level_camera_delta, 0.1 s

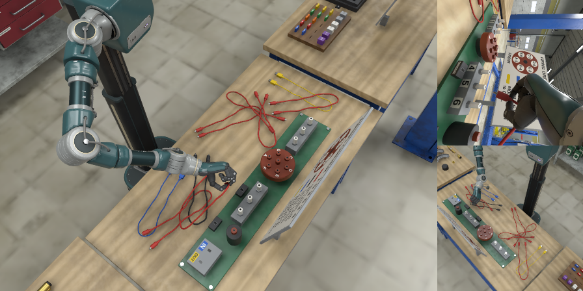R -15 1198 574, 54 59 -60, 81 -17 56, 0, tips 18 37 105, 19 53 107, 6 45 63, -10 42 56, -22 42 51. Base. Camera 2181, -4 85 53, 100 5 0

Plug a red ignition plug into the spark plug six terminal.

R509499486485493491500t502517490i504484489m500500500r500500500l500500500 B500500500
